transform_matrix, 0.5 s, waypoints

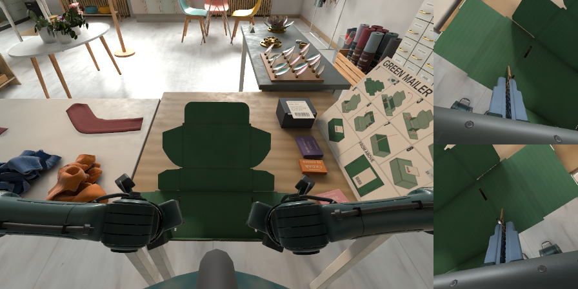R 349 -117 55, 46 0 -89, -32 -93 -17, 3. L 353 123 58, 47 0 -88, 32 -93 17, 3. Base. Head 0 43. Camera 112 0 528, 73 0 -68, 0 -100 0
right matrix: 0.831 -0.318 0.457 0.349 -0.358 -0.934 0.002 -0.117 0.426 -0.166 -0.889 0.055; gripper: 0.003
left matrix: 0.825 0.320 0.467 0.353 0.361 -0.933 0.001 0.123 0.436 0.167 -0.884 0.058; gripper: 0.003
base: 0.000 0.000 0.000
head: 0.000 0.752

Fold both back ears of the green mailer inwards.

right matrix: 0.808 -0.361 0.465 0.349 -0.407 -0.913 -0.001 -0.120 0.425 -0.189 -0.885 0.055; gripper: 0.034
left matrix: 0.807 0.360 0.468 0.351 0.405 -0.914 0.005 0.125 0.430 0.185 -0.884 0.058; gripper: 0.034
